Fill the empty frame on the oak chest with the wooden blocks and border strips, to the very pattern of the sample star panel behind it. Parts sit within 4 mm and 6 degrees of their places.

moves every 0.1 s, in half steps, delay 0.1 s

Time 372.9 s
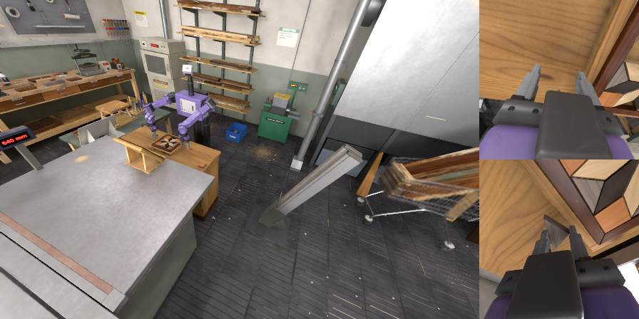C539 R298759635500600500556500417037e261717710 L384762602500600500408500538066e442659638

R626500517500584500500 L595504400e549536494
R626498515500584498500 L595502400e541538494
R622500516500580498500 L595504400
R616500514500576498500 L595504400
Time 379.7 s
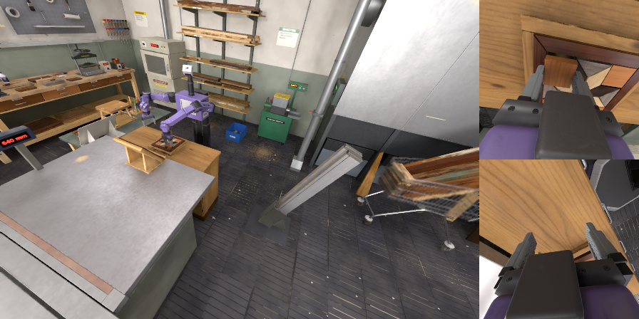C539 R273746668500600500577500564094e246698747 L343760602500600500408500538053e409667638

L500520500
L500522500
L500522500
L500516500
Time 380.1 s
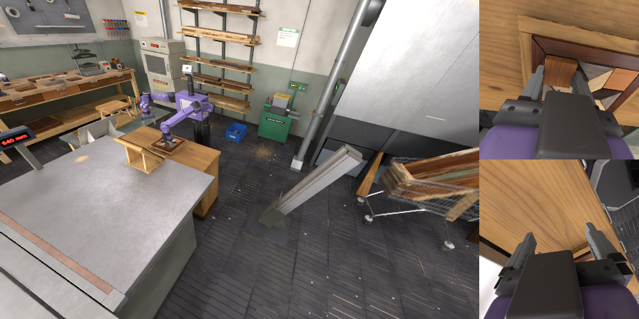C539 R273746668500600500577500563094e246698747 L343763602500600500408500538053e408669637

L500512500
hold
hold
hold
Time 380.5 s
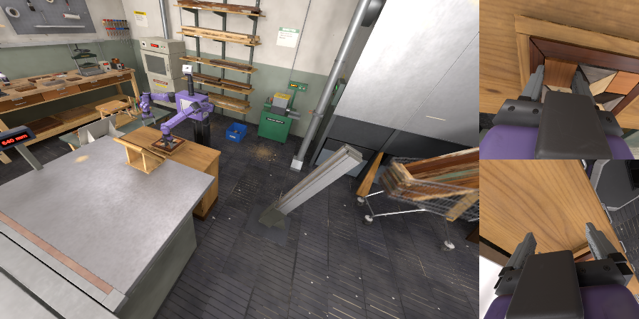C539 R273746668500600500577500563094e246698747 L343765602500600500408500538053e407670637

L502500500500500500510
L502500500500500500506
hold
hold
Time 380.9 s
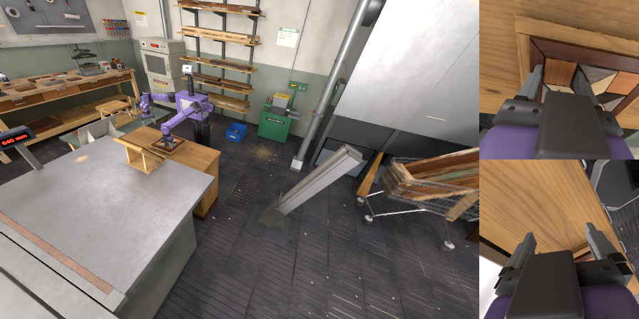C539 R273746668500600500577500563094e246698747 L343766602500600500408500538059e407670637

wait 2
L500486502
L506474501e515488498
Re500504500 L537470501500502500500
L574474502500504500535
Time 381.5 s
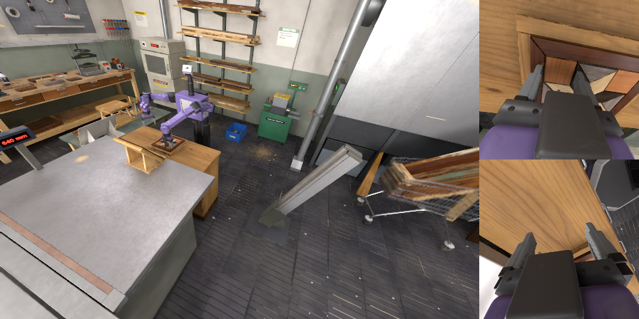C539 R273746668500600500577500563094e246698747 L343764602500600500408500538059e408669637

L609480502
R502498500 L629478503500506500500
L639480505502506500500
L643480504502506500500e625462512
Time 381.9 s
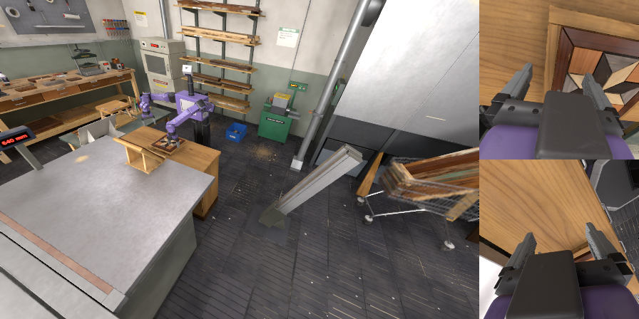C539 R274746668500600500577500563094e246699747 L358760602500600499409500540094e422662637

L643480504500506500500e625472518
L643480504500506498500e626480525
L643482506500506498500e624488533
L643480506500506498500e624496541
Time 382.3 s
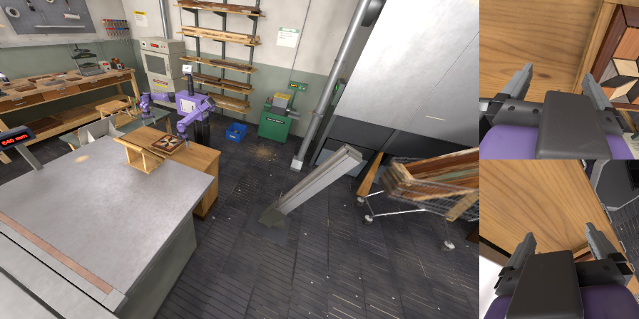C539 R273746668500600500577500563094e246698747 L382756603499600499410500544094e443656640

L643480506500506498500e624504549
L643480504502506499500e622512557
L643482504502506499500e619522562
L643482504500506498500e615532569
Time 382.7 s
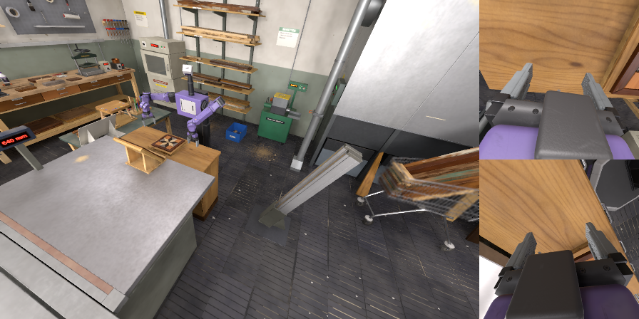C539 R273746668500600500577500563094e246698747 L406753604499600499412500547094e465656648

L643482504500506498500e609540576
L634484508502506499500e574510574
L602490511504506499500e489428555
L575490504501504496500e423378537
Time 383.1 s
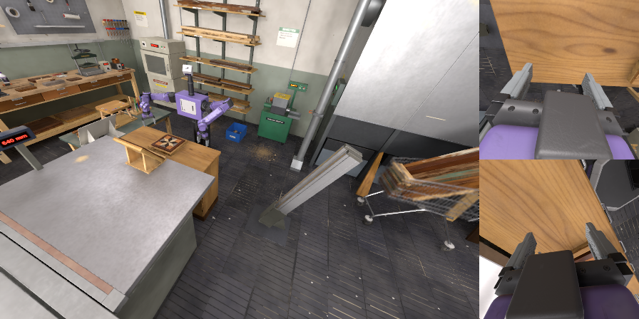C539 R274746668500600500577500563094e246698747 L430750604499600500413499550094e484662660

L556488497e420394524
L545488495e442434519
L544492498e459456515
L546496499500502500500e460464511
